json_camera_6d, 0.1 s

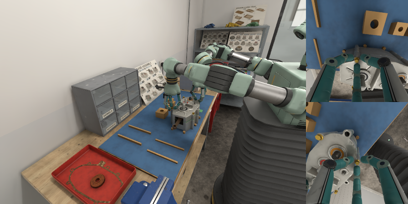R 293 -21 922, 6 88 47, 90 16 -41, 21, tips 0 -18 146, 16 10 147, -16 9 146. L 111 27 855, 6 88 47, -10 -47 88, 20, tips 0 18 147, 16 -9 146, -16 -9 146. Base. Camera 567, -6 -88 -47
{"right": {"position": [0.293, -0.021, 0.922], "rotation": [0.437, -0.445, 0.781, 0.897, 0.162, -0.410], "gripper": 0.021, "thumb": [0.000, -0.018, 0.146], "index": [0.016, 0.010, 0.147], "middle": [-0.016, 0.009, 0.146]}, "left": {"position": [0.111, 0.027, 0.855], "rotation": [-0.993, 0.098, -0.061, -0.100, -0.467, 0.879], "gripper": 0.020, "thumb": [0.000, 0.018, 0.147], "index": [0.016, -0.009, 0.146], "middle": [-0.016, -0.009, 0.146]}, "base": [0.000, 0.000, 0.000]}

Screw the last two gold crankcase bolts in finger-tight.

{"right": {"position": [0.293, -0.020, 0.922], "rotation": [-0.173, -0.455, 0.874, 0.983, -0.133, 0.126], "gripper": 0.021, "thumb": [0.000, -0.018, 0.146], "index": [0.017, 0.010, 0.147], "middle": [-0.015, 0.009, 0.146]}, "left": {"position": [0.112, 0.027, 0.855], "rotation": [-0.748, 0.352, -0.563, -0.661, -0.321, 0.678], "gripper": 0.021, "thumb": [0.000, 0.019, 0.147], "index": [0.016, -0.009, 0.146], "middle": [-0.016, -0.009, 0.146]}, "base": [0.000, 0.000, 0.000]}
